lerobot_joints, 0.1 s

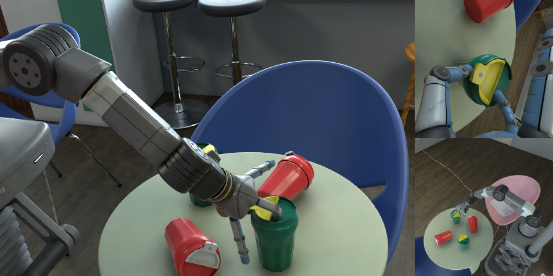R joints 0 70 65 -118 -38 143, 589 120 853, 36 54 -76, 93 -27 25, 47, tips 0 -31 122, 94 0 111, 0 30 122, -94 0 111. Torso joints 258. Camera 804 -596 1462, -34 79 -51, 94 34 -9
{"j1.pos": 0.4, "j2.pos": 69.7, "j3.pos": 64.7, "j4.pos": -118.4, "j5.pos": -37.9, "j6.pos": 142.9, "grip.pos": 38, "thumb_x.pos": 0.0, "thumb_y.pos": -30.8, "thumb_z.pos": 122.5, "index_x.pos": 93.6, "index_y.pos": 0.0, "index_z.pos": 110.9, "middle_x.pos": 0.0, "middle_y.pos": 30.0, "middle_z.pos": 122.3, "ring_x.pos": -93.6, "ring_y.pos": 0.0, "ring_z.pos": 110.9, "t1.pos": 258.4}

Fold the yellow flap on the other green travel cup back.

{"j1.pos": 0.3, "j2.pos": 71.7, "j3.pos": 59.4, "j4.pos": -125.6, "j5.pos": -41.7, "j6.pos": 151.8, "grip.pos": 25, "thumb_x.pos": 0.0, "thumb_y.pos": -25.6, "thumb_z.pos": 121.2, "index_x.pos": 90.5, "index_y.pos": 0.0, "index_z.pos": 113.1, "middle_x.pos": 0.0, "middle_y.pos": 22.6, "middle_z.pos": 121.0, "ring_x.pos": -90.5, "ring_y.pos": 0.0, "ring_z.pos": 113.1, "t1.pos": 258.3}
